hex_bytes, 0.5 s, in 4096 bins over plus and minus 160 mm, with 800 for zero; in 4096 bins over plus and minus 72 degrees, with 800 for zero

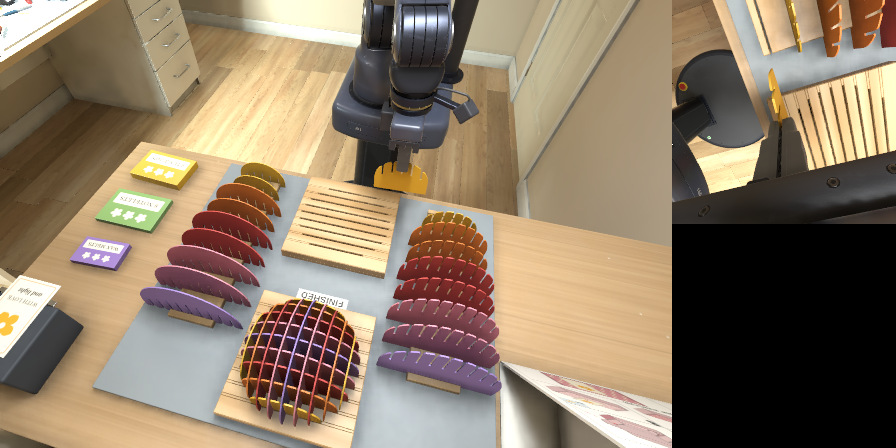R 131 451 481, 6 100 -2, -25 0 -97, 1. Base. Camera 1441, 2 80 60, 100 -2 0

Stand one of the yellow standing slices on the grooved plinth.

3E37FB8997F982F800FFF800800800
